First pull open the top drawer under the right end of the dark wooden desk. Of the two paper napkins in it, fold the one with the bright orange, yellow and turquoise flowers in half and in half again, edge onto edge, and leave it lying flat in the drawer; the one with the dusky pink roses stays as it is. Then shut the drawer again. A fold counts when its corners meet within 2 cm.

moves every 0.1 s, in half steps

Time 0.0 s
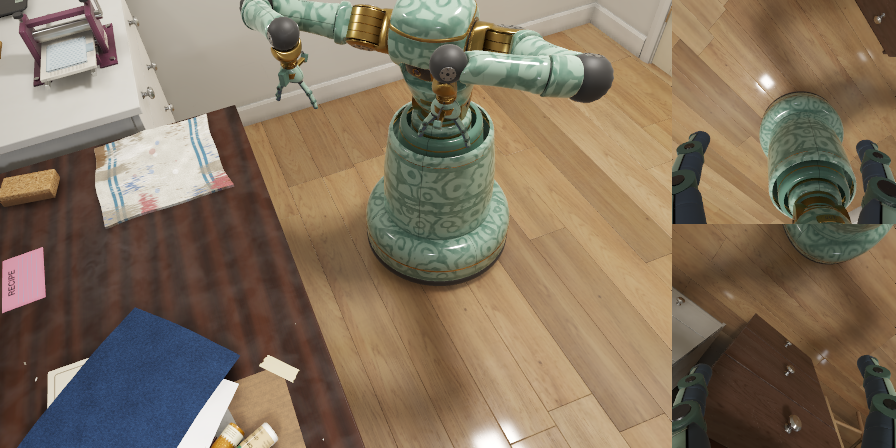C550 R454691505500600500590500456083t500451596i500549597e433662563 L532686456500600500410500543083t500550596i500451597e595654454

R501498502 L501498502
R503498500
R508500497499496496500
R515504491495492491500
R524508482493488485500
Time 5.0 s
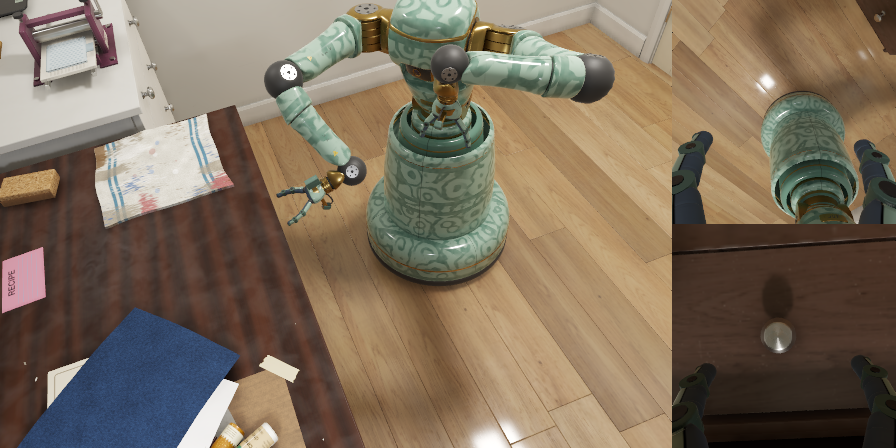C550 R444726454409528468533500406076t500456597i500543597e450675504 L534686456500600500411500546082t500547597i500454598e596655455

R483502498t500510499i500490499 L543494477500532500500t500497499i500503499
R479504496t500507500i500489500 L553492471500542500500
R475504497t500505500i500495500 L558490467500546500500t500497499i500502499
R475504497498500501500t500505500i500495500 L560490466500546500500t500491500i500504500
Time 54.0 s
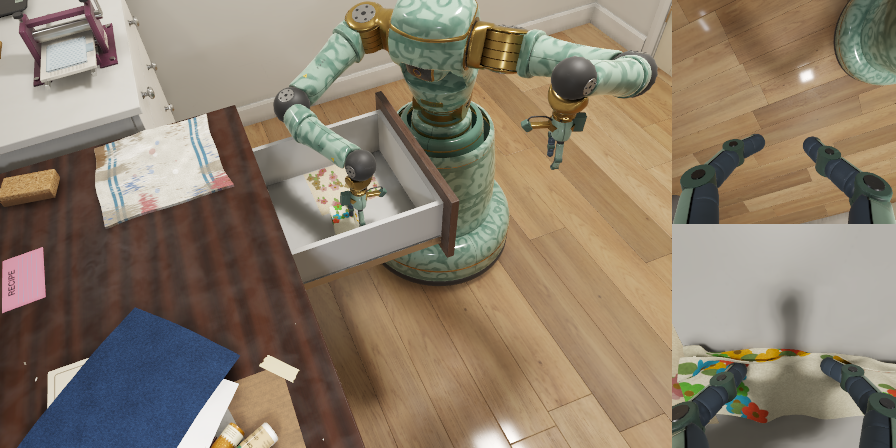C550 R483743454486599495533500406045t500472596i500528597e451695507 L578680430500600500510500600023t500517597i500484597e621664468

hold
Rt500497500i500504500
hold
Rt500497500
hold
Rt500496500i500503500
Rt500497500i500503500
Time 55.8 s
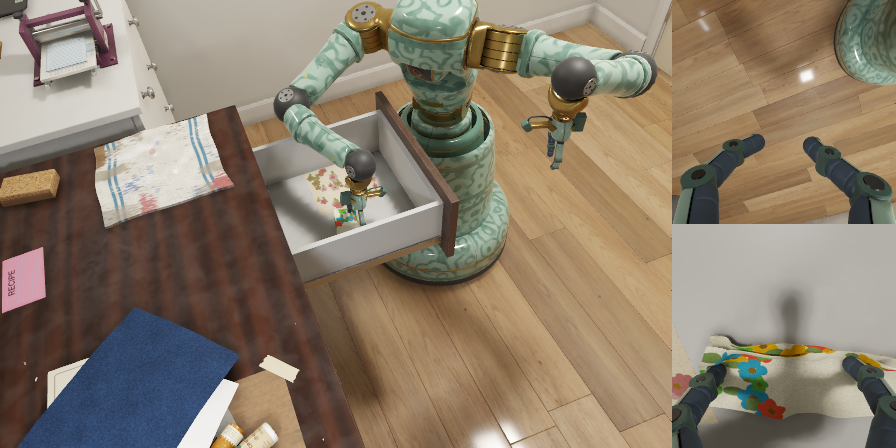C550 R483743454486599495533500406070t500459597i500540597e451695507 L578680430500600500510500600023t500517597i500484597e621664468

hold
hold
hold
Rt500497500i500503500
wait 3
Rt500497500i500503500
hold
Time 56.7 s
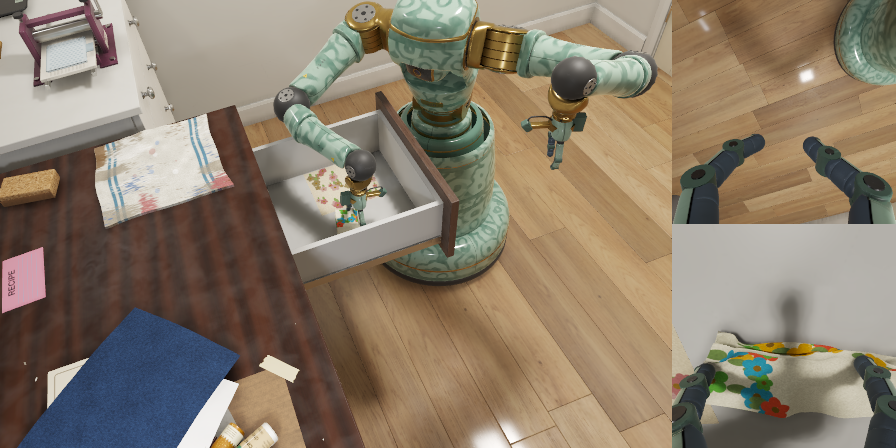C550 R483743454486599495533500406083t500452597i500547597e451695507 L578680430500600500510500600023t500517597i500484597e621664468

hold
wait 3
R500496503
R500484503
R498468501t500504500i500494500
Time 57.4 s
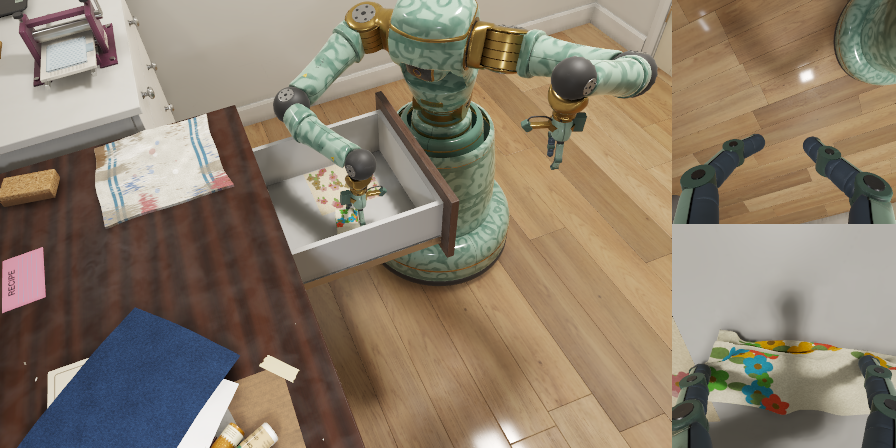C550 R483741455486599495533500406083t500450597i500550597e451694507 L578680430500600500510500600023t500517597i500484597e621664468

R494458499t500513500i500488500
R490456497i500488500
R485462497t500510499i500489499
R484468495t500506500i500489500
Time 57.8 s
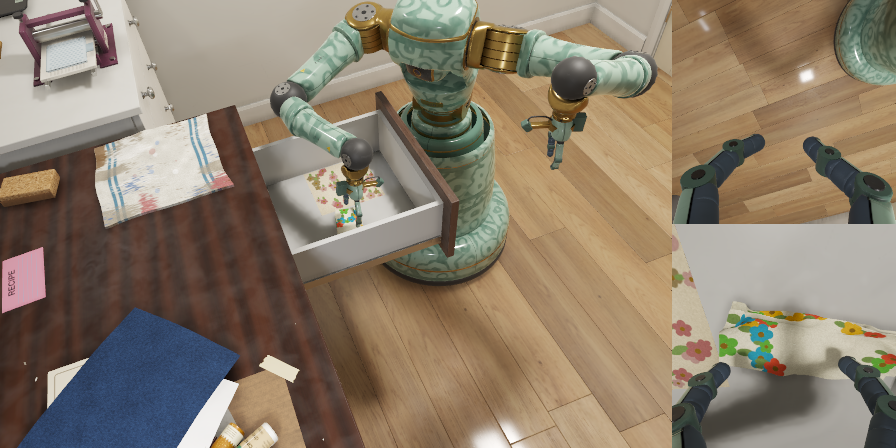C550 R482734454486599495533500406065t500462597i500538597e450690507 L578680430500600500510500600023t500517597i500484597e621664468

R488480497t500505500i500488500
Rt500505500i500489500
Rt500506500i500495500
Rt500507500i500496500
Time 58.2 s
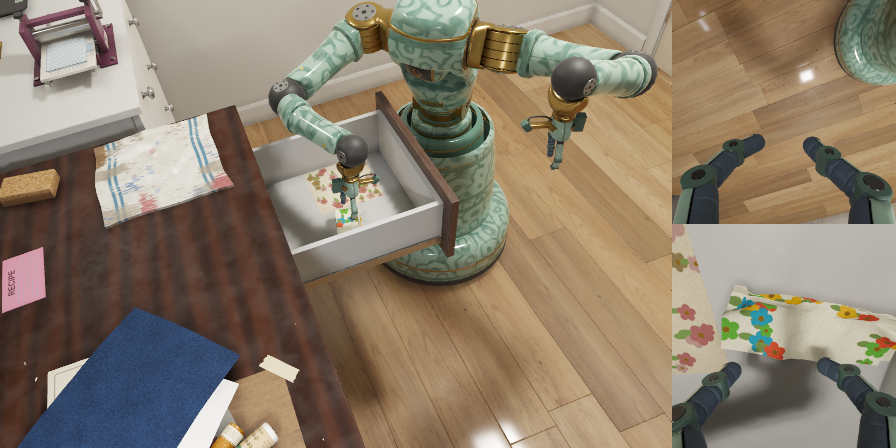C550 R480731453486599495533500406044t500470597i500524597e449689507 L578680430500600500510500600023t500517597i500484597e621664468

Rt500508500
Rt500499500i500493499
R502500499500502500500t500504500i500499500
R506514488500512500500t500505499i500494499
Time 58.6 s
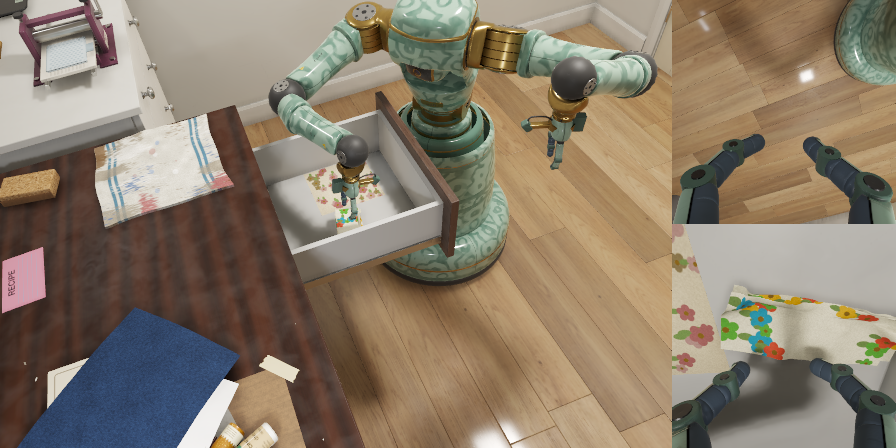C550 R480731453486599495533500406035t500474597i500520596e449689506 L578680430500600500510500600023t500517597i500484597e621664468

R510530477500524500500t500504499i500501500
R512540473500526500500t500501500
R512544476500522500500
R507540487499514498500
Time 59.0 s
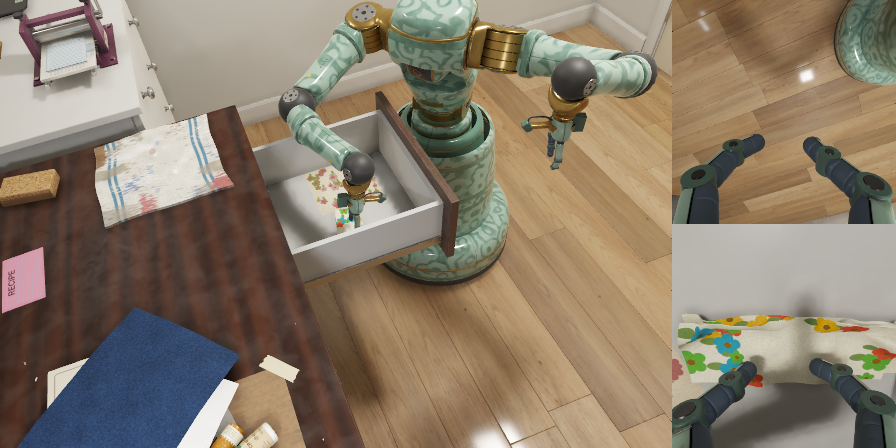C550 R483739447485599498517501401031t500478596i500520596e456693502 L578680430500600500510500600023t500517597i500484597e621664468

R502532496
R500518500500502500500
hold
Ri500501501
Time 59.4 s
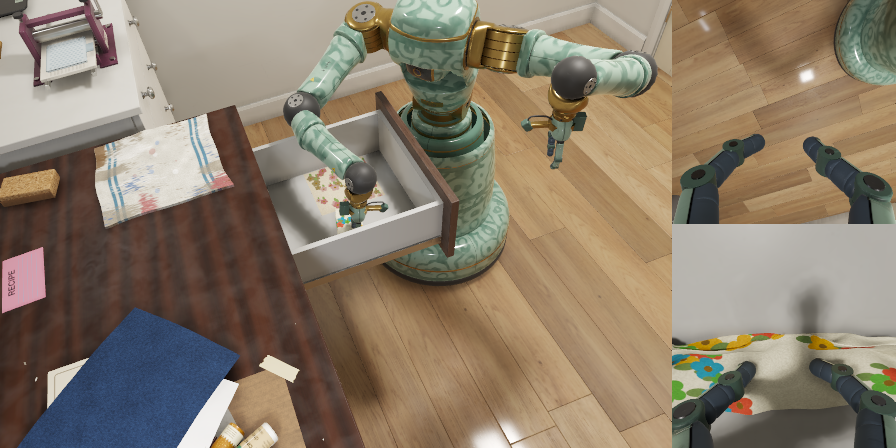C550 R483743446486599498513500401031t500478596i500520596e457695501 L578680430500600500510500600023t500517597i500484597e621664468

Rt500501500i500502501
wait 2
R500502503t500505500i500497501
Ri500496501
Rt500505500
Rt500505500i500496500
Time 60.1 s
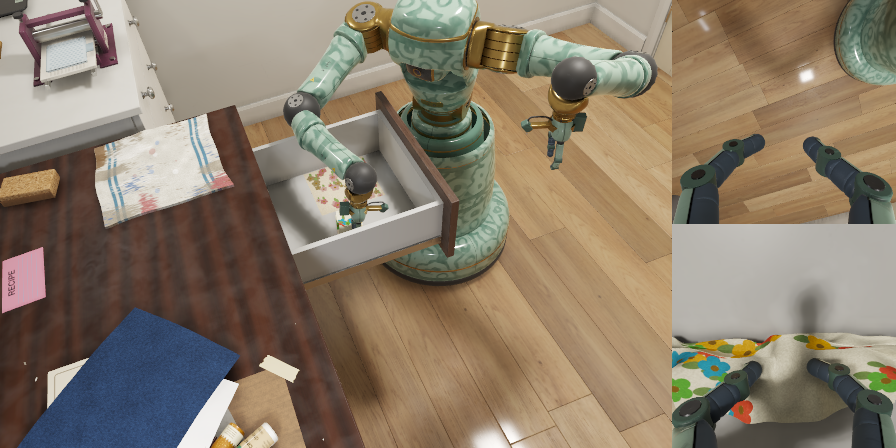C550 R483743446486599498513500401025t500482596i500518596e457695501 L578680430500600500510500600023t500517597i500484597e621664468

Rt500505500i500495500
Rt500505500
Rt500505500i500496500
Rt500505500i500496500
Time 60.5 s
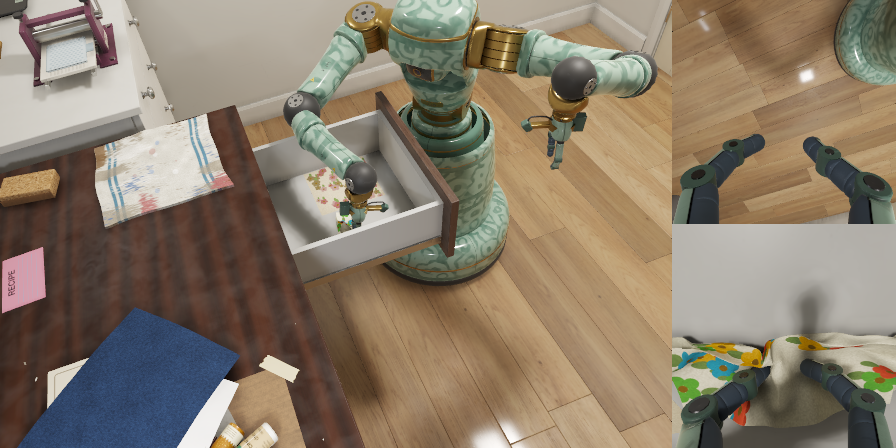C550 R483743446486599498514500401016t500487596i500514596e457695501 L578680430500600500510500600023t500517597i500484597e621664468

Rt500504500i500496500
Rt500504500
Rt500504500i500496500
Rt500504501i500497501
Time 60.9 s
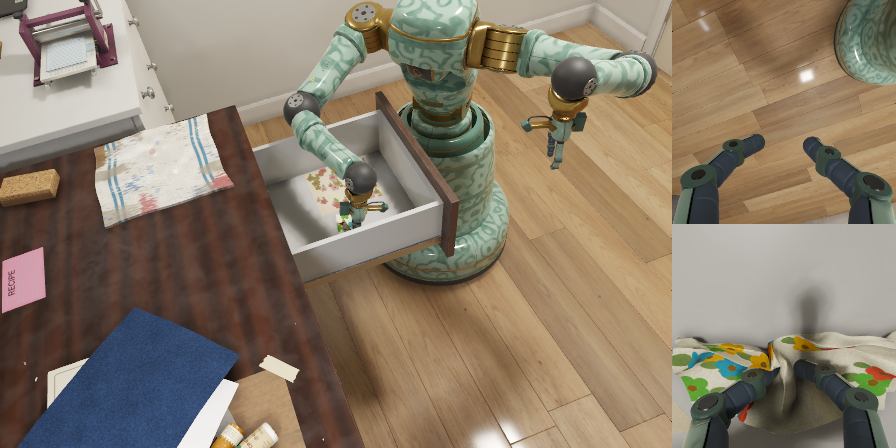C550 R483743446486599498514500401007t500492596i500510596e457695501 L578680430500600500510500600023t500517597i500484597e621664468

Rt500504501i500497501
Rt500504501i500496501
Rt500505500i500495500
Rt500505500i500495500
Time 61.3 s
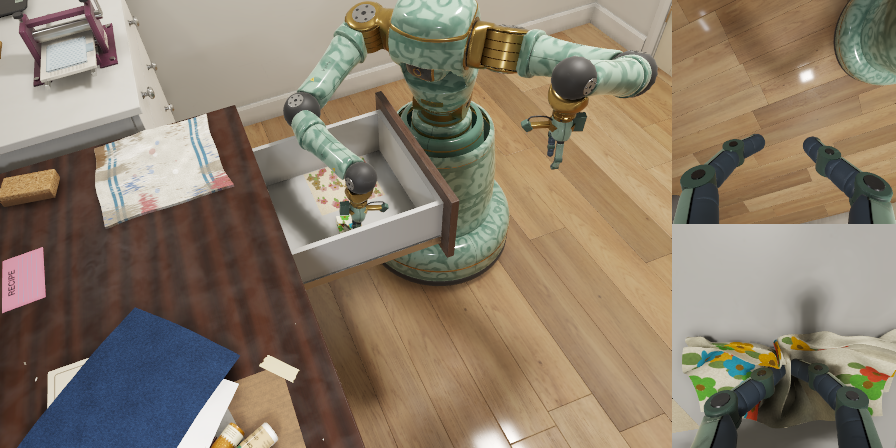C550 R483743446486599498514500401000t500497597i500508597e457695501 L578680430500600500510500600023t500517597i500484597e621664468

Rt500502500i500494500
Rt500504498i500495498
Rt500509496i500488495
Rt500512494i500484492
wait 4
R498488504t500514493i500481490
R498470504t500514492e495480496
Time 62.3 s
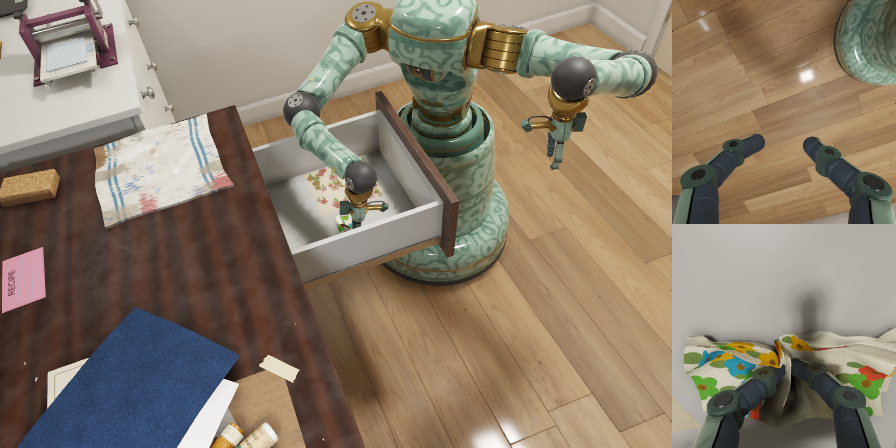C550 R483742446486599498514500401000t500497597i500507598e457695501 L578680430500600500510500600023t500517597i500484597e621664468

R498456501i500480489
R498452501503500500500
R499452498507500502500
R499452498508500501500
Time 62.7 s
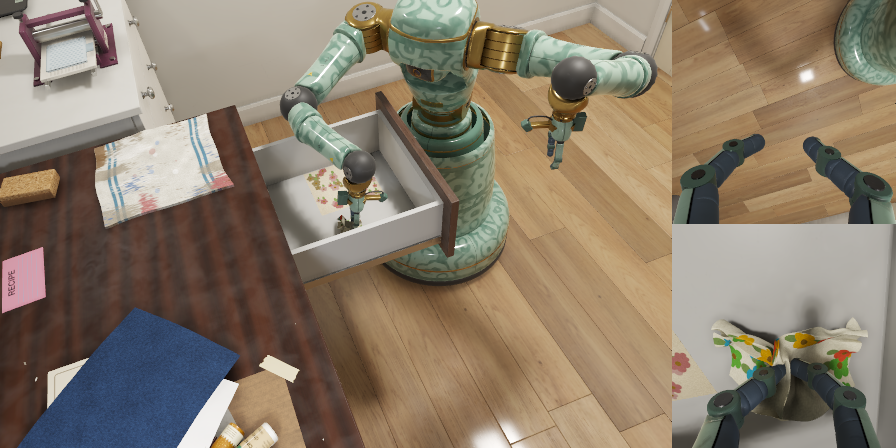C550 R483733446485599501514503401000t500497597i500507598e456689500 L578680430500600500510500600023t500517597i500484597e621664468

R499454498508500501500
R499458498508500501500
R500474500506500501500
R498490501
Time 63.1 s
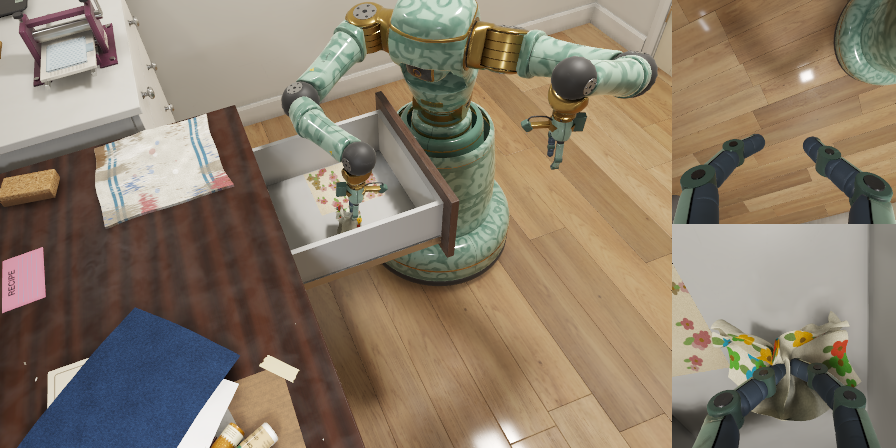C550 R483725445485599506513508401000t500497597i500507598e458685498 L578680430500600500510500600023t500517597i500484597e621664468

hold
hold
hold
hold
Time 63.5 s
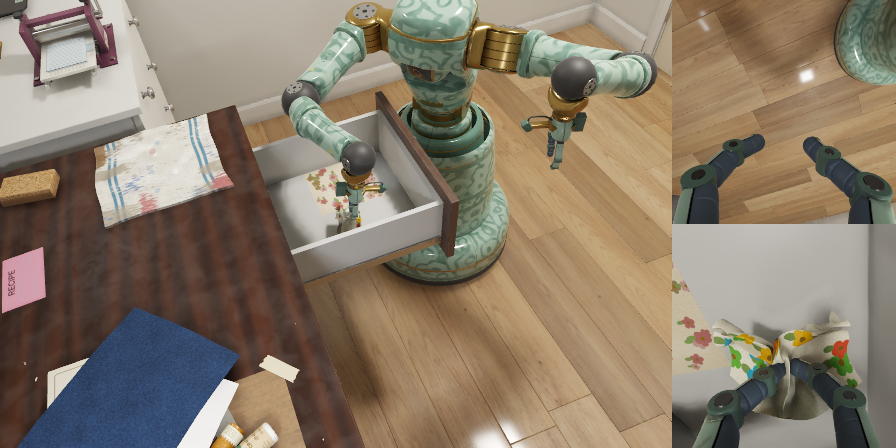C550 R483725445484599506513509401000t500497597i500507598e458685498 L578680430500600500510500600023t500517597i500484597e621664468

hold
hold
hold
R504502492494488499500
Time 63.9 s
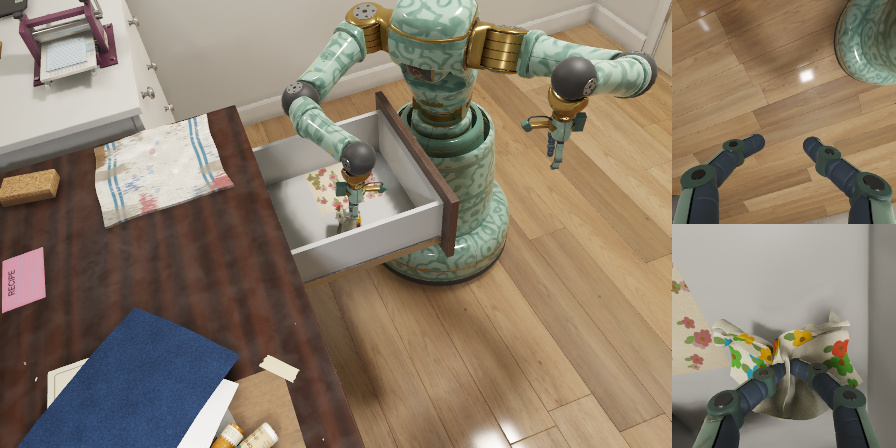C550 R483725445484599506514508401000t500497597i500507598e458685498 L578680430500600500510500600023t500517597i500484597e621664468

R510506480490478497500
R513504472484474495500
R514496469478476494500
R510488474474484492500
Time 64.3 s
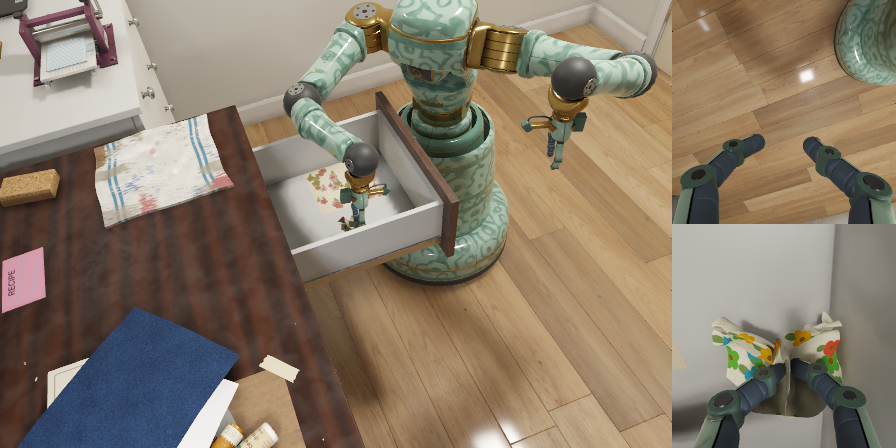C550 R486725438488599490532495405000t500497597i500507598e459686497 L578680430500600500510500600023t500517597i500484597e621664468

R505482481471494492500
R503484488469498489500
R504488492467500487500
R504492495467500487500
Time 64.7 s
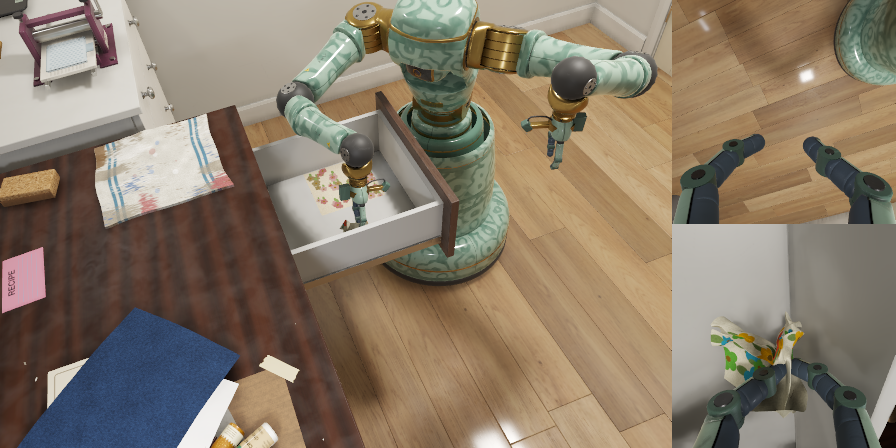C550 R487722435496595468532471410000t500497597i500507598e455687501 L578680430500600500510500600023t500517597i500484597e621664468

R502492493466500489500
R501492494466500489500e477512526
R502492496466500489500
R502492496469500489500
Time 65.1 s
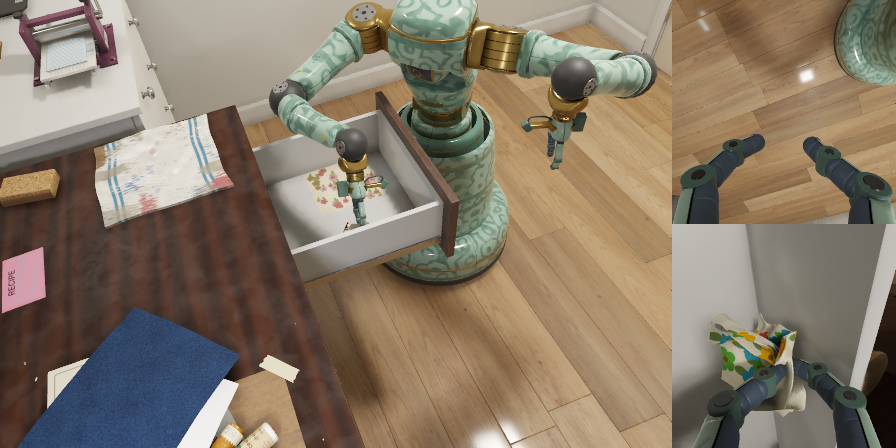C550 R487721433503585448529449419000t500497597i500508598e449690507 L578680430500600500510500600023t500517597i500484597e621664468

R502494496474500490500
R502494499485500494500
hold
hold
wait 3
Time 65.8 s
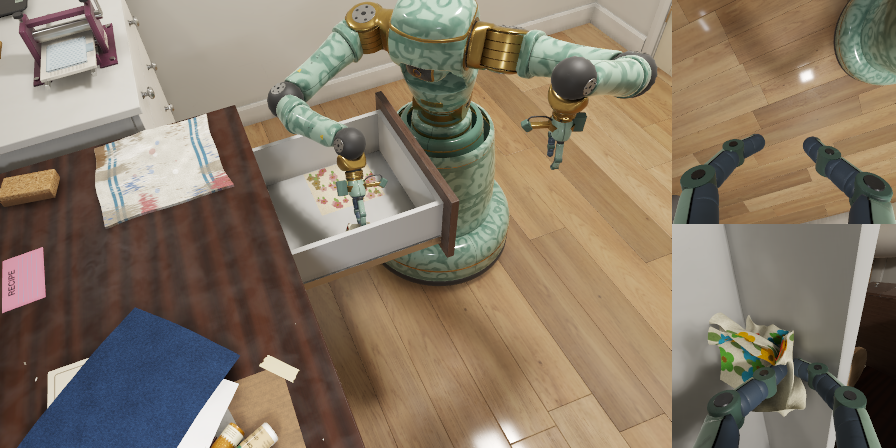C550 R488720432507578438526439425000t500497597i500508598e448693510 L578680430500600500510500600023t500517597i500484597e621664468

R497500510511500504500
R494500518522500508500
R491500525529500511500
R491502527533500513500
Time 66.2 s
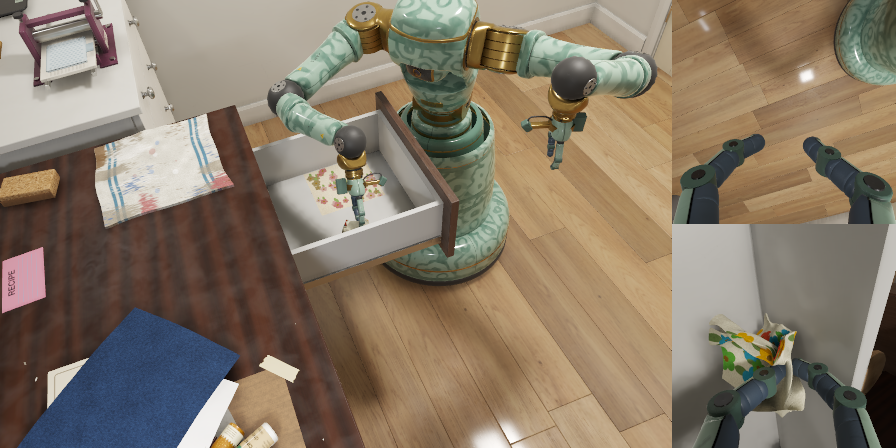C550 R487721435503586449529451418000t500497597i500508598e448690508 L578680430500600500510500600023t500517597i500484597e621664468

R492502526534500511500
R491502525534500511500
R491500525531500511500
R492500522527500509500
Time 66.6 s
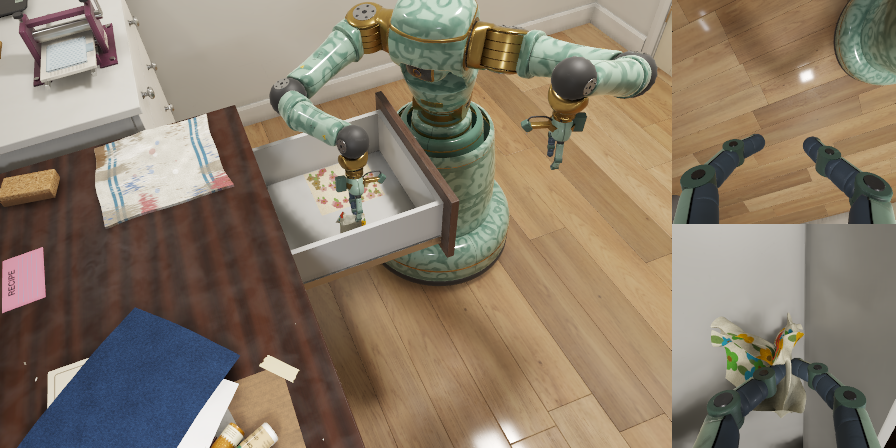C550 R485721441494596472532475409000t500497597i500508598e451687504 L578680430500600500510500600023t500517597i500484597e621664468

R495500514516500505500
hold
R500498503
hold
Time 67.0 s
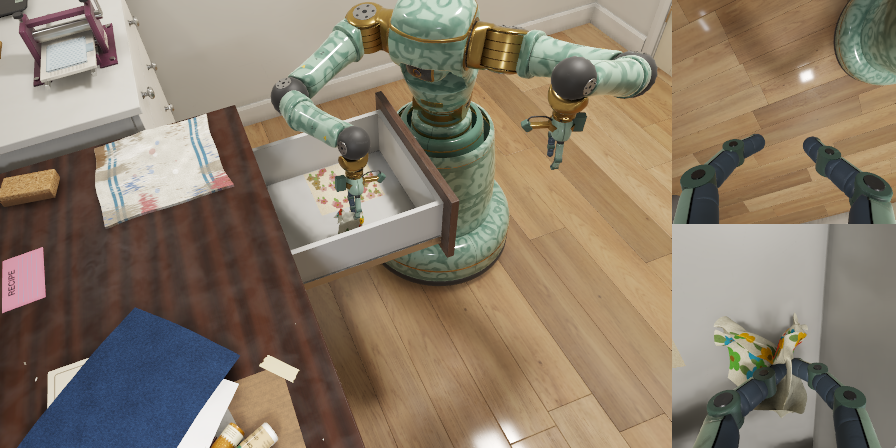C550 R484722442492597479533483407000t500497597i500508598e452686503 L578680430500600500510500600023t500517597i500484597e621664468

hold
R498500504501488502500
R498500504502472503500
R496498505502456506500
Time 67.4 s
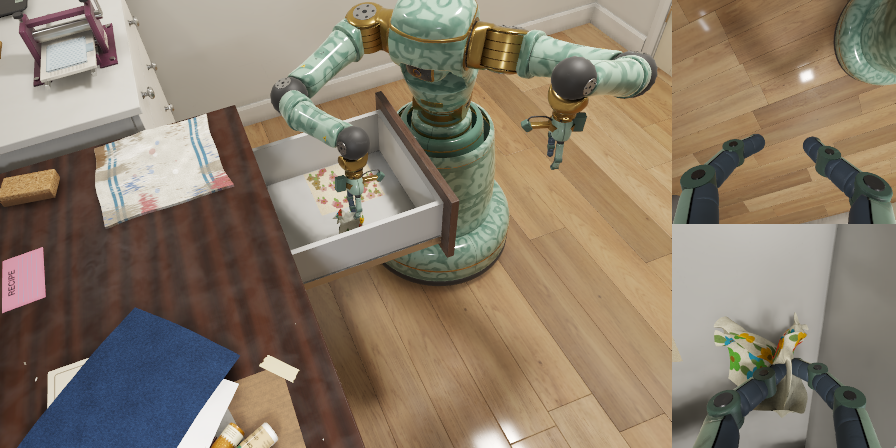C550 R484722443493598479542484411000t500497597i500508598e451686504 L578680430500600500510500600023t500517597i500484597e621664468

R495498506502444506500
R493500508505434506500
R493500508506426508500e494490505
R493500508506424508500e494488505
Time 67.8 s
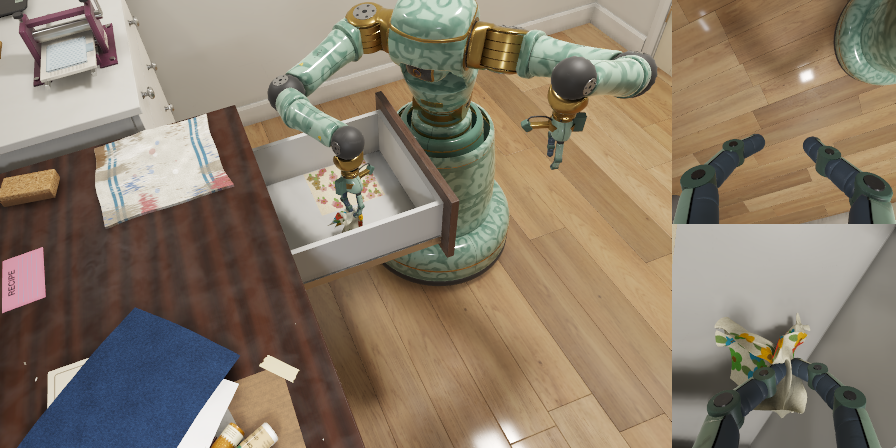C550 R483722444497598480574489434000t500497597i500508598e449684505 L578680430500600500510500600023t500517597i500484597e621664468

R493500508506422508500
R495500506506422508500
R495500504505422509500
R495502504506422508500
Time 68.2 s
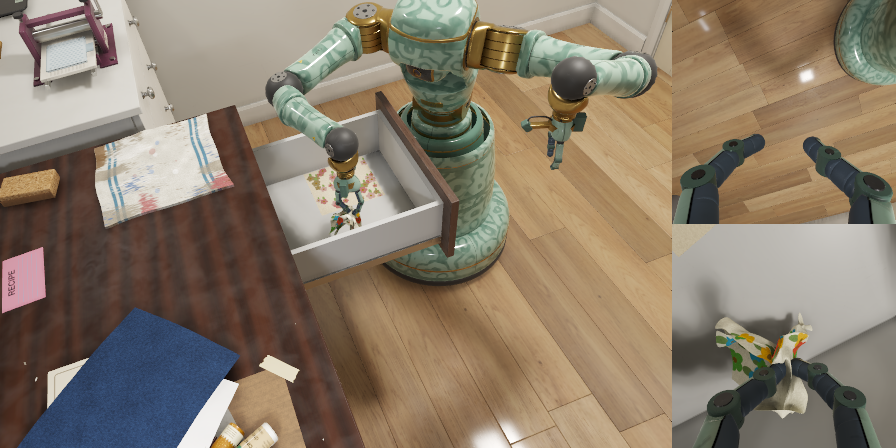C550 R482722445502599485600497491000t500497597i500508598e449683506 L578680430500600500510500600023t500517597i500484597e621664468

R497502502506422508500
R497502502506420508500
R496502501506420508500
R497504502506422508500e508492491
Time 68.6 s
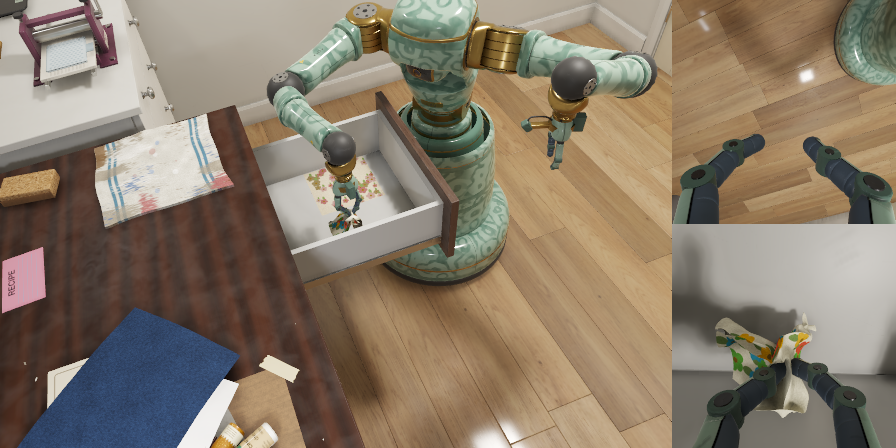C550 R481723445503600491588501547000t500497597i500508598e450683505 L578680430500600500510500600023t500517597i500484597e621664468

R498504501506424508500
R499502498505426506500
R499504496505426506500
R501504492504430505500
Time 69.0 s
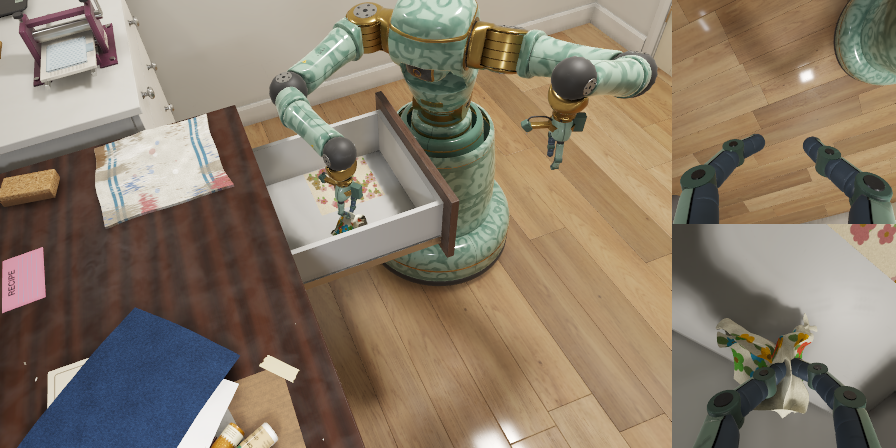C550 R481724444501600497550502587000t500497597i500508598e452682502 L578680430500600500510500600023t500517597i500484597e621664468

R504504489502434503500
R504504489501436502500
R504504489501436502500
R505504486501438502500
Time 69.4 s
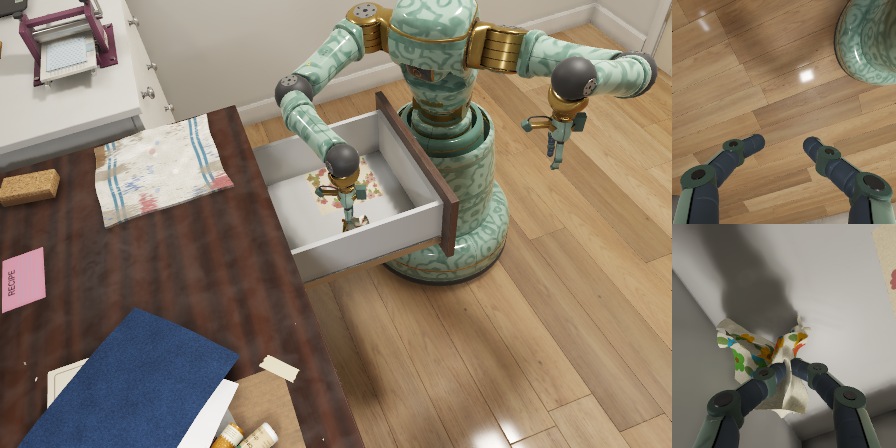C550 R482726441501600499504501600000t500497597i500508598e455682500 L578680430500600500510500600023t500517597i500484597e621664468

R505504486500440503500e519494485
R505496486493452501500
R506488485485468497500
R506484485477484493500
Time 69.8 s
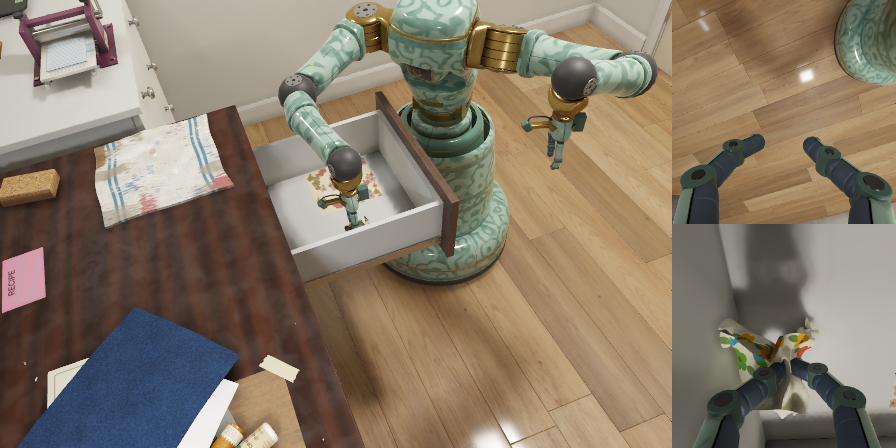C550 R483725438501600494470506595000t500497597i500508598e457681498 L578680430500600500510500600023t500517597i500484597e621664468

R506482485470494491500
R505484486466498489500
R505490491465500487500
R502492493465500487500
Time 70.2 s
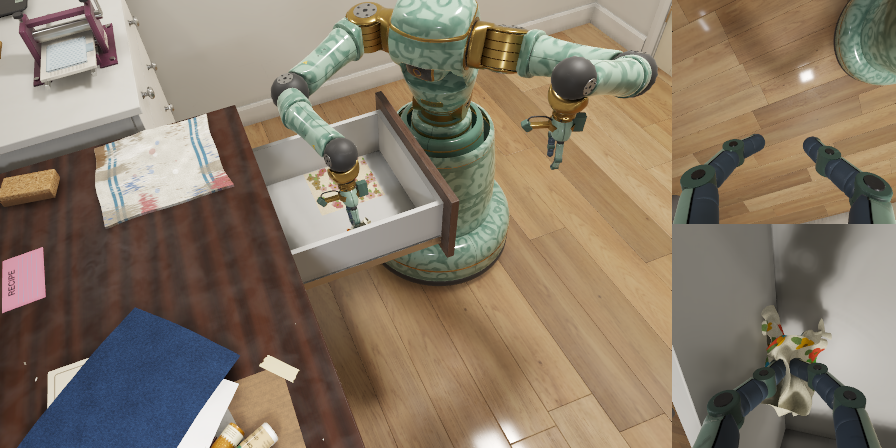C550 R484722434509595471468530590000t500497597i500507598e452682503 L578680430500600500510500600023t500517597i500484597e621664468

R502492493465500487500
R502492493465500487500
R502492493465500487500
R504492495466500489500
